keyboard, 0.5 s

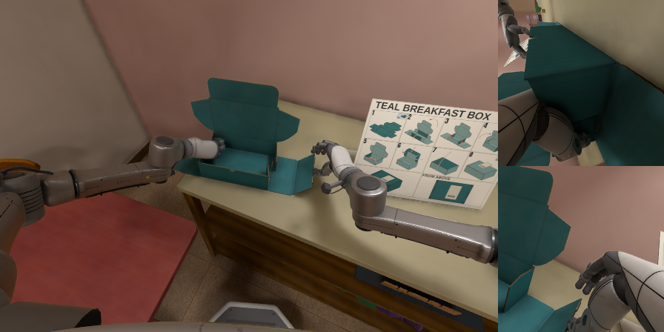R 220 576 473, -29 82 50, 12 -49 86, 46, tips 13 19 134, 25 82 135, 7 82 136, -12 83 131. L -137 634 594, 7 55 83, -99 -8 14, 0, tips 18 -45 132, 22 -58 135, 5 -58 134, -12 -57 130. Base. Head 4 52. Camera 663, 0 79 62, 100 0 0

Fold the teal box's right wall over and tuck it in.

R> a68 f11 w14 i1 e6 l5 x3 L> a1 f1 w1 B 0 0 0.1
